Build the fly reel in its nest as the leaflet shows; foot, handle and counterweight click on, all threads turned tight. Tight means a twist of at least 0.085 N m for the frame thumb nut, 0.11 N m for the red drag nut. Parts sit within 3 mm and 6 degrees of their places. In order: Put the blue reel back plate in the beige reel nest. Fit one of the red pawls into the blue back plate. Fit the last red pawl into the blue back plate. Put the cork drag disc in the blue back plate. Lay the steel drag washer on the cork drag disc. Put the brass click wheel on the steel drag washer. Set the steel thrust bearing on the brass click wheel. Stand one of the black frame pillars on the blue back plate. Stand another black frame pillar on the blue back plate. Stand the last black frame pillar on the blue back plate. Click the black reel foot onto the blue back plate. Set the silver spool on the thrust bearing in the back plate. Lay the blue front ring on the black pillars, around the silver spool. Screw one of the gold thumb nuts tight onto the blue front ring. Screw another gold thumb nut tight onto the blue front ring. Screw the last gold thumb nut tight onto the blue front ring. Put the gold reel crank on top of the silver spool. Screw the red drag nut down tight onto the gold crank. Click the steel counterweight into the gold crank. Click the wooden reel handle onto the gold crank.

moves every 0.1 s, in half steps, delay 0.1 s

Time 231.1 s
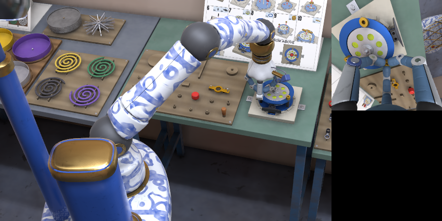C546 R542820568500600500403500477008t500488632i511505632m490506632e497716513

R500502500502616500500
R500502500502618500500
R500502500500618500500
R500502500500618500500
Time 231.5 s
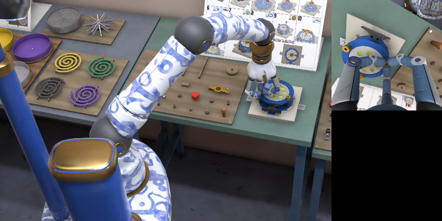C546 R542820568500600500415500553008t500488632i511505632m490506632e493714518

R500502500502618502500
R498502500502618502500
R500502500502618500500
R500502500500618500500t500504498i492497495m505496496
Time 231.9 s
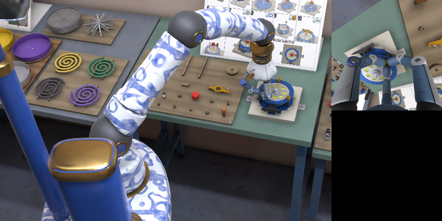C546 R542820568500600500484500599008t500488632i511505632m490506632e489714523

R500502500500616500500
R500502500502618502500
R500502500502618500500
R500502500502618500500
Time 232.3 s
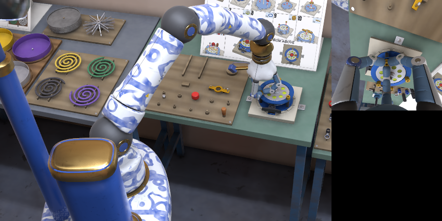C546 R542820568500600500563500578008t500488632i511505632m489506632e485714529

R500502502500616502500
R500502500500616502500
R500502502502618500500
R500500500502618500500
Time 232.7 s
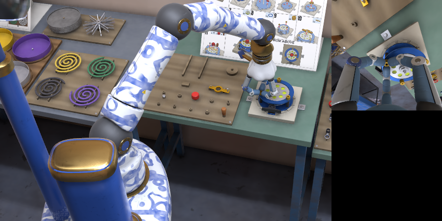C546 R542820568500600500600500505008t500488632i510505632m489505632e481715534

R500500500500616500500
R500502500500616500500
R500502500500618500500
R500502500502618502500
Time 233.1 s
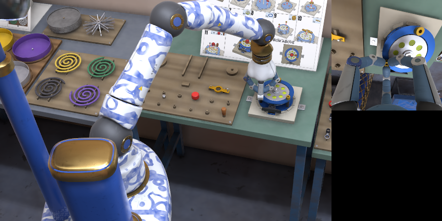C546 R543820568500600500570500428008t500488632i510505632m489506632e477717539

R500502500502618502500
R500502500500618500500
R500502500500616500500
R500502500500614500500t500503498i495498497m504497497
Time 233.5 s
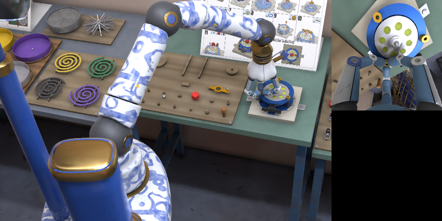C546 R543820568500600500492500400008t500488632i510505632m489505632e474720544

R500502500500594502500t500501499i498499499m501499499
R502500500500564502500t500499500i501500500m499500500
R500498500500512500500t500498500i501501500m499501500
R500498500500464498500t500498500i502501500m498501500
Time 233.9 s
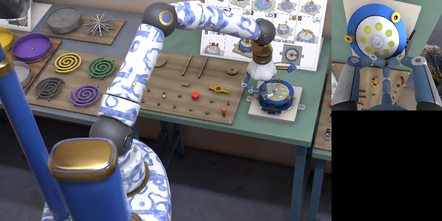C546 R543820568500600500432500427009t500487632i511506632m488506632e472723548

R500498500498420498500t500497500m498501500
R500498500498392500500t500498500
R500498500500380500500
R500498500500380500500i501501500
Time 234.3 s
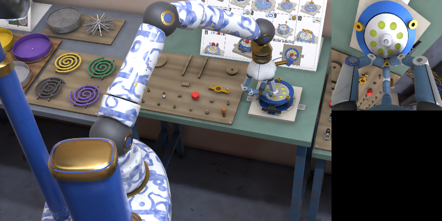C546 R543820568500600500463500407014t500485632i513507632m486507632e473721545

R500498500500380498500t500499500m500501500
R500500500498380498500i502501500
R500500498498378500500t500499501m499501501
R500500500500380500500
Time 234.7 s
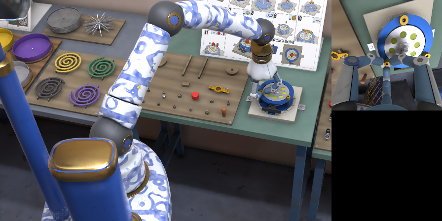C546 R543820568501600500557500418016t500484632i514508632m486508632e477717540

R500498500500380500500
R500498500500380500500i500501500
R500500500498380500500
R500500500498380500500
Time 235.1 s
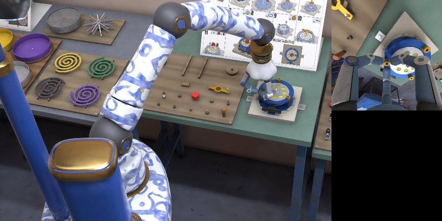C546 R542820568500600500600500491018t500483633i515508632m485508633e481715534

R500500500500378500500
R500500500500380500500
R500500500498380500500
R500500500498380498500
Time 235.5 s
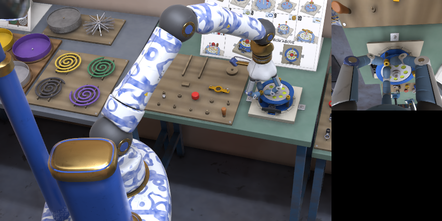C546 R542820568500600500578500562018t500483633i515509632m485508633e485714529

R500500500500380500500
R498500500498378500500
R500500500498380500500
R500500500498380500500
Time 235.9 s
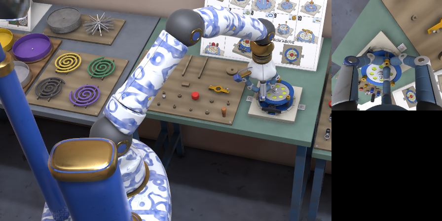C546 R542820568500600500492500600018t500483633i515509632m485508633e489714524

R500498500500380500500
R498500500500380500500
R498500500498380500500
R500500500498380498500
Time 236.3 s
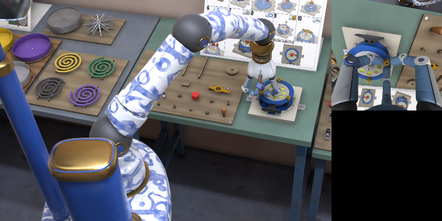C546 R542820568500600500418500557018t500483633i515509632m485508633e493714518

R500498500500378498500
R500500500500382500500t500503500i498499500m503499500
R500500500498404500500t500505500i496498500m505498500
R500500500498430500500t500505500
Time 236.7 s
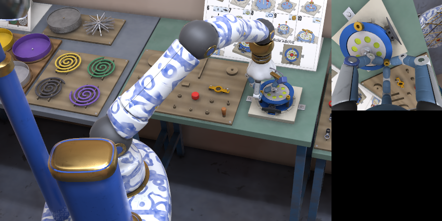C546 R542820568500600500403500476017t500483633i514509632m485508633e497716513

R500500500500462500500t500505500i496497501m505497500
R500500500t500499500i500499500m502498500
R500500500500498500500t500501498i498498498m503498497
Rt500503497i495497496m506497495
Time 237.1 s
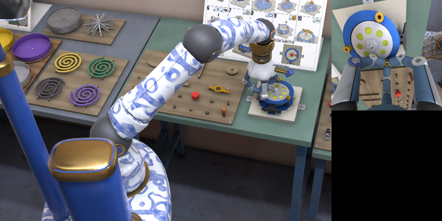C546 R542820569500600500416500445010t500488633i511507633m489506634e499717511

Rt500506496i493496495m508496494
R500500500500506500500t500504498i496497497m505498497
R500500500500526500500
R500500500502550500500
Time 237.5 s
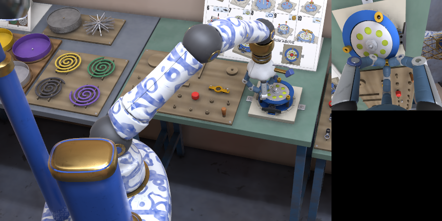C546 R542820568500600500415500448008t500488632i511506632m490506632e499717512

R500500500502580500500i495498497m505497496
R500500500502606500500i494498496m505496496
R500500500500618500500t500504498i493498496m506495496
R500500500500620502500
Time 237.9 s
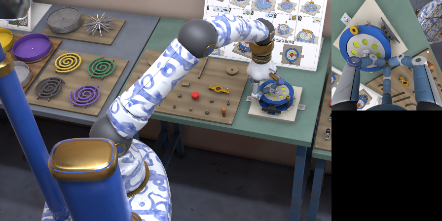C546 R542820568500600500400500508008t500488632i511506632m490506632e496715515

R500500500502622502500
R500500500502622500500m506495495
R500500500500620500500
R500500500500622500500
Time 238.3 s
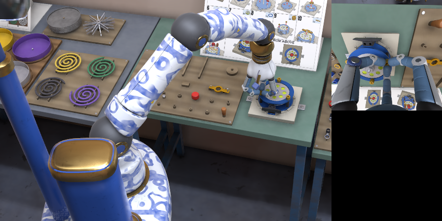C546 R542820568500600500442500581008t500488632i511506632m490506633e492714520

R500500500502622500500
R500500500502622500500
R500500500502620502500
R500500500502622502500
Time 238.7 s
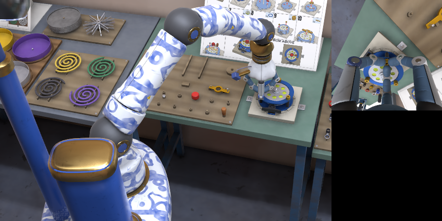C546 R542820568500600500526500597008t500488632i511506632m490506632e488714525

R500500500500620500500
R500500500500620500500
R500500500502620500500
R500500500502620500500
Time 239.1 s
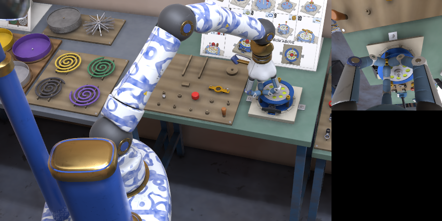C546 R542820568500600500590500543008t500488632i511506632m490506632e483714531

R500500500500620500500
R500500500500620500500
R500500500502620500500
R500500500502620500500
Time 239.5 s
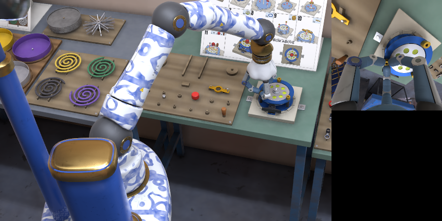C546 R543820568500600500591500458008t500488632i511506632m490506632e479716536

R500500500500620502500
R500500500500622502500
R500500500500622500500
R500500500500620500500
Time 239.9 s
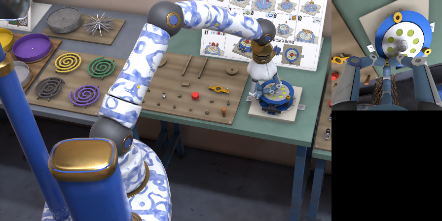C546 R543820568500600500526500403008t500488632i510506632m490506632e476719542

R500502500500620500500
R500500500500618500500t500503498i496498497m504496496
R500500500500596500500t500501499i498499499m502499499
R500500500500564500500t500499500i501500500m499500500
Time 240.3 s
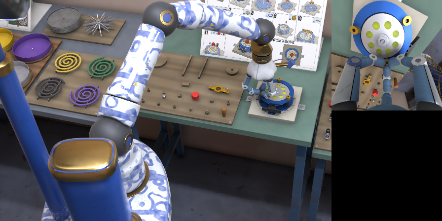C546 R543820568500600500445500416008t500488632i511506632m490506632e472722547

R500502500500514500500t500498500i501501500m499501500
R500502500500464500500t500498500i502502500m498501500
R500500500500420500500t500497500i503502500m497501500
R500500500500392500500t500497500i503502500m497501500
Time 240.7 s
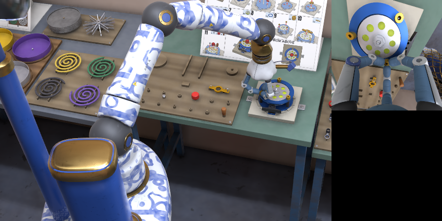C546 R543820568500600500445500416012t500486632i512507632m489507633e472723548

R500500500500380498500i502501500m498501500
R500500500498380498500m498501500
R500498500498380498500i501500501
R500498500500378500500
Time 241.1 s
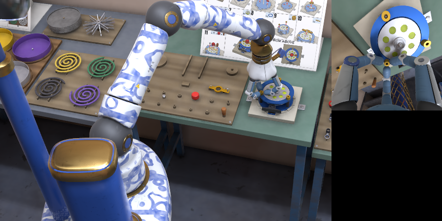C546 R543820568500600500527500404017t500483632i514509632m486508633e475719543

R500498500500380500500
R500500500498378500500
R500500500498380500500
R500500500500378500500
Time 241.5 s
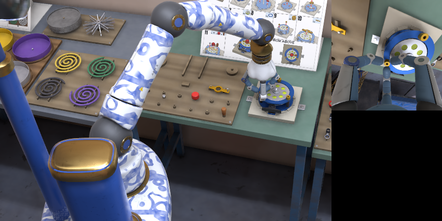C546 R542820568500600500591500459018t500483632i515509633m485508633e479716537

R500500498500378500500
R500498500498380500500
R500498500498380500500
R500500500500380500500
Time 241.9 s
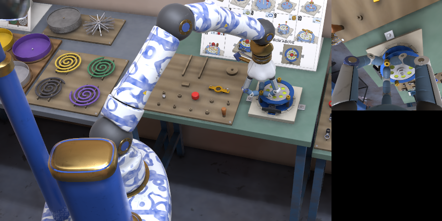C546 R542820568500600500594500534018t500483632i515509633m485508633e483714532

R500500500500378500500
R500500500498380500500
R500500500498380500500
R500500500498380500500
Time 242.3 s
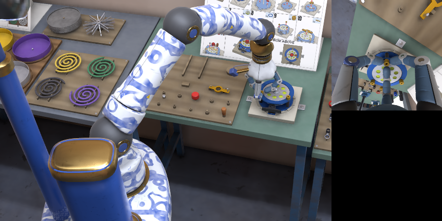C546 R542820568500600500524500597018t500483632i515509633m485508633e487714526

R500500500500380500500
R498500500500378500500
R500500500498380498500
R500500500498378498500
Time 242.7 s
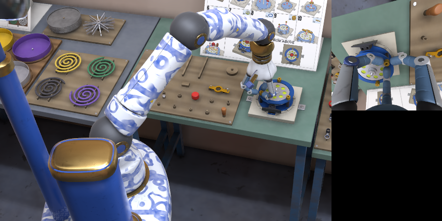C546 R542820568500600500441500581018t500483632i515509633m485508633e491714521

R500500500498380500500
R500500500498380500500
R500498500500380500500
R498500500500384500500t500503500i498499500m503499500
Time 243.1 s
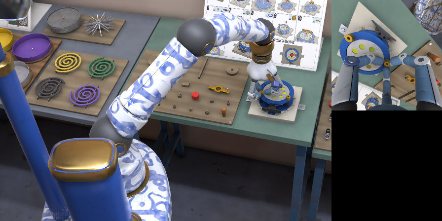C546 R542820568500600500400500507018t500483632i515509633m485508633e495715516

R500500500498404500500t500505500i496498500m504498500
R500500500498430500500m504498500
R500500500500462500500t500504500i496497500m504497500
Rt500499500i496497500m502499500
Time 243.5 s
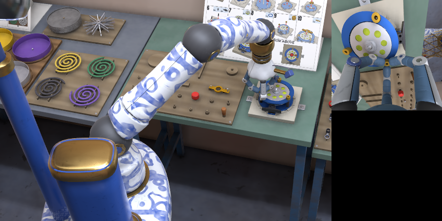C546 R542820569500600500413500451011t500487633i512507633m488507633e499717512

Rt500500499i499499499m502499499
Rt500503498i496498497m504498497
R500500500500504500500t500505498i496498496m505497496
R500500500500524500500t500504498
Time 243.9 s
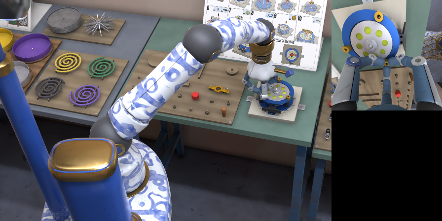C546 R542820568500600500416500446009t500487632i511506633m489506633e499717511

R500500500500550500500
R500500500502582500500
R500500500502606500500i495497497m505498497
R498500500502618500500t500504497i494497496m506497496
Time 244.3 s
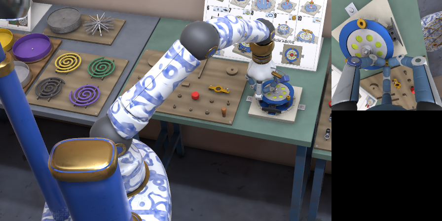C546 R542820568500600500401500487008t500488632i511506632m490506632e497716513

R500500500502620500500
R500500500502622500500t500505497
R500500500500622502500m506496496
R500500500500620502500
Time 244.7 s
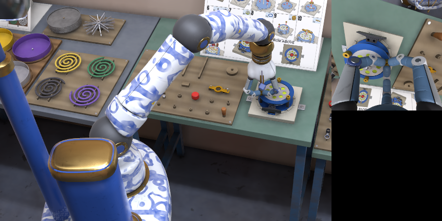C546 R542820568500600500426500567008t500488632i511506632m490506632e493714519

R500500500502620500500
R498500500502620500500
R500500500502622500500
R500500500500620502500
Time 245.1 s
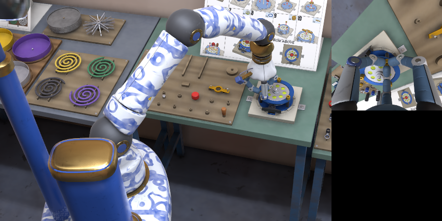C546 R542820568500600500504500600008t500488632i511506632m490506632e489714524

R500500500500620502500
R500500502502620500500
R500500502502622500500
R500500500500620500500
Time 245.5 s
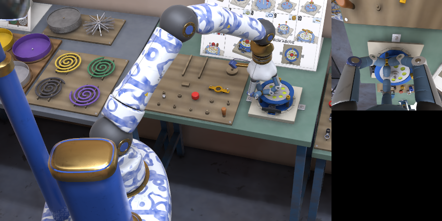C546 R542820568500600500579500561008t500488632i511506632m490506632e485714530

R500500500500620500500
R500500500502620500500
R500500500502620500500
R500500500500620502500
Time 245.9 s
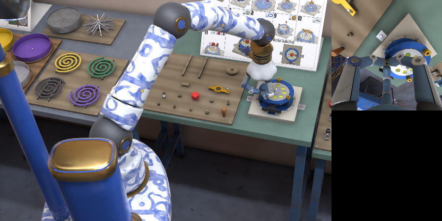C546 R543820568500600500598500479008t500488632i511506632m490506632e480715535

R500500500500620502500
R500500500500620500500
R500500500500620500500
R500500500500620500500
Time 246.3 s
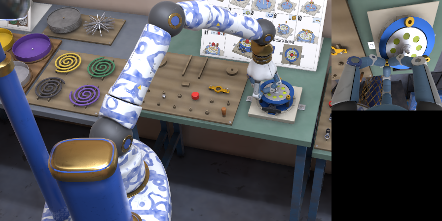C546 R543820568500600500547500412008t500488632i511506632m490506632e477718540

R500500498500622500500
R500500498500622500500
R500500500502618500500t500503498i495498496m504497496
R500500500500596500500t500501499i498499499m502499499
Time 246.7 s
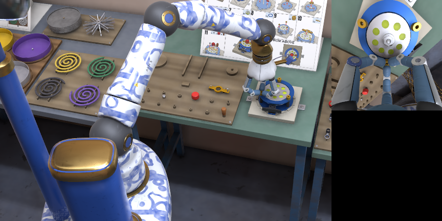C546 R543820568500600500462500407008t500488632i511506632m490506632e473721546

R500500500500566500500t500499500i501500500m499500500
R500500500500514500500t500499500i501501500m499501500
R500500500500462500500t500498500i502501500m498501500
R500500500500420500500t500497500i502502500m497501500
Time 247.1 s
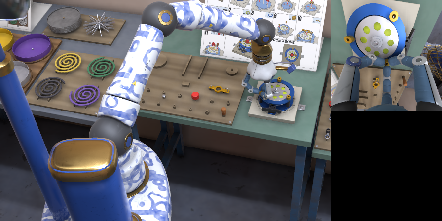C546 R543820568500600500435500424011t500487632i512506632m489507632e471723548

R500500500498394500500t500497500m497502500
R500500500500380498500m498501500
R500500500500380498500
R500498498500378498500
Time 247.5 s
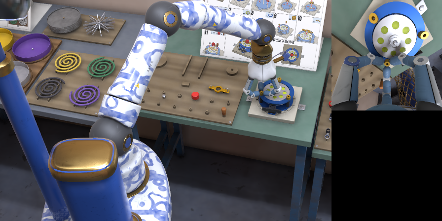C546 R543821568500600500506500400016t500484632i514508632m486508632e474720544

R500498500498380500500m499501500
R500498500498380500500
R500500500500380500500
R500500500500378500500
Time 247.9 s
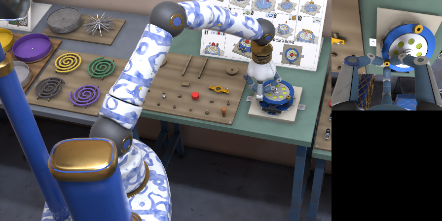C546 R543820568500600500580500440017t500484632i514508632m486509632e478717539

R500500500500378500500
R500500500498380500500
R500498500498380498500
R500498500500380498500
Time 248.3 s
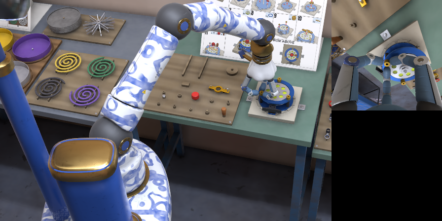C546 R543821568500600500597500523017t500484632i514508632m485509632e482715533

R498500500500380500500
R500500500498378500500
R500500500498378500500
R500500500498380500500
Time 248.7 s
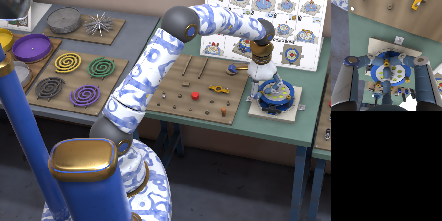C546 R542820568500600500545500589017t500484632i514508632m485509632e486714528

R500500500498380500500
R500500500498380500500
R500500500498380500500
R500500500498380500500
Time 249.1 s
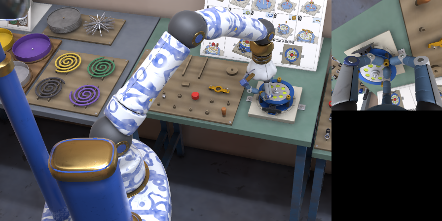C546 R542820568500600500460500592017t500484632i514508632m485509632e490714523

R498500500500378500500
R498500500500378500500
R500498500498380500500
R500498500498380498500
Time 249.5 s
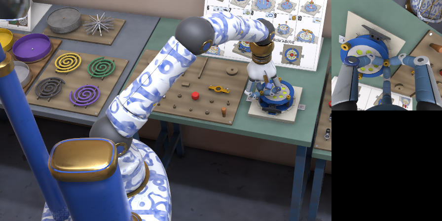C546 R542821568500600500404500528017t500484632i514508632m485509632e494715517

R500500500500384500500t500502500i498499500m502498500
R500500500500404500500t500505500i496498500m504497500
R500500500500430500500
R500500500500462500500t500504500i496498500m504498500
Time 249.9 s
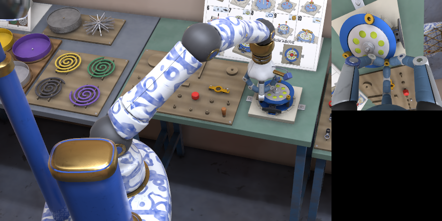C546 R542820568500600500411500455012t500486632i512507633m487507633e498717512

R500500500500486500500t500499500i500500499m504498500
Rt500499500i499499500m501500500
Rt500502499i497497498m503498498
R500500500500506500500t500505498i494496496m504497496
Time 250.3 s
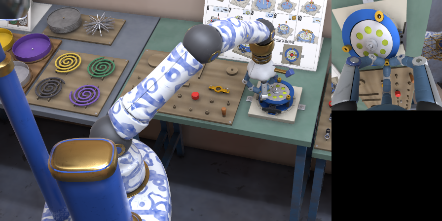C546 R542820569500600500416500445010t500486633i512507633m490506633e499717511

R500500500500526500500
R500500500500550500500t500503498
R500500500500582500500t500503498
R500500500502606500500t500504497i494496496m505497496
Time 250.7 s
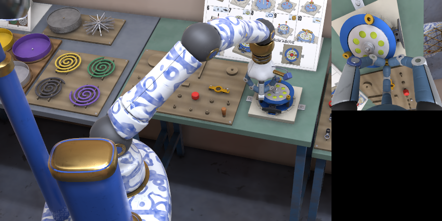C546 R542820568500600500405500468008t500488632i511506632m490506632e498717512

R500500500502618500500
R500500500502620500500t500505497i493496495m505496496
R500500500502620500500
R500500500502622502500
